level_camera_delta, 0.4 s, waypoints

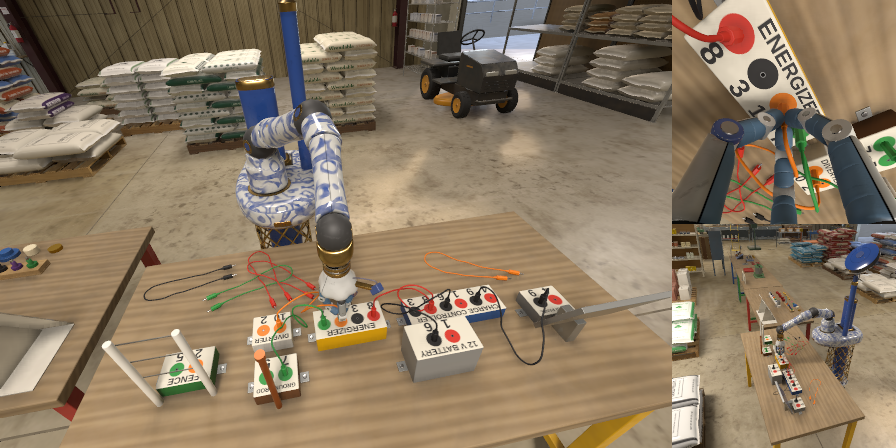R -25 615 467, 0 100 1, -77 1 -64, 4, tips 0 -9 147, 8 5 147, -11 6 147. Base. Camera 714, -3 60 80, 100 6 0

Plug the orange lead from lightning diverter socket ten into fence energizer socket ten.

R500516500500500500496t500507496i491494494m509495495 B500500500
